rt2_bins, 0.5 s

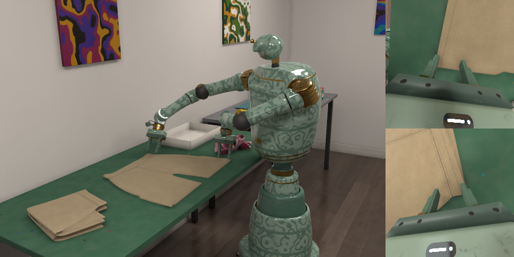R 616 -402 37, 41 31 -86, 61 -79 0, 51. L 277 -154 26, 16 15 -98, 66 -75 0, 49. Base. Camera 1189 1675 764, -36 -89 -27, -93 38 -3

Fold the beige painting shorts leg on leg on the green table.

0 128 128 122 128 128 128 137 129 128 122 128 128 128 140 128 128 128
